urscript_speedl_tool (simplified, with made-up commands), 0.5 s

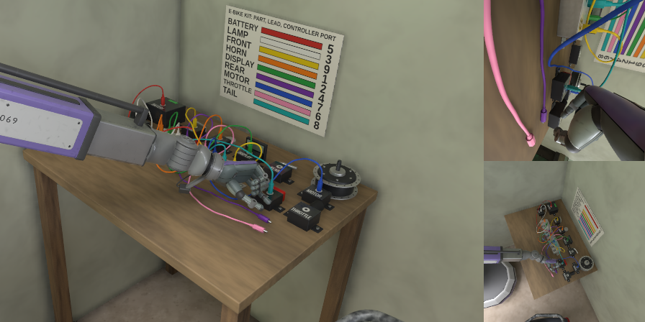R 105 614 928, 71 50 -49, 56 2 83, 6, tips 15 30 122, 15 65 123, 6 37 87, -9 32 78, -18 32 70. Base. Camera 663, 4 48 88, 100 -9 0

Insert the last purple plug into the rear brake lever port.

speedl(in_tool([0.057, 0.001, 0.032, 0.00, 0.00, 0.00]), a=5)
rq_move(239)
set_thumb([0.000, 0.000, 0.000])
set_index([0.000, 0.000, 0.000])
set_middle([0.000, 0.000, 0.000])
set_ring([0.000, 0.000, 0.000])
set_little([0.000, 0.000, 0.000])
set_base([0.000, 0.000, 0.000])
